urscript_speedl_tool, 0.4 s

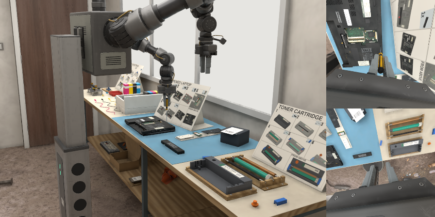R 194 216 1611, 0 100 0, 48 0 -88, 30. L 24 503 2155, 0 100 0, 98 0 18, 14. Base. Camera 1457, 0 24 97, 100 0 0

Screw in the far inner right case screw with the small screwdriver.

speedl(in_tool([0.000, 0.000, 0.000, 0.00, 0.00, 0.00]), a=5) # right
rq_move(186) # right
speedl(in_tool([0.001, -0.007, 0.000, -0.01, 0.00, 2.13]), a=5) # left
rq_move(255) # left
set_base([0.000, 0.000, 0.000])
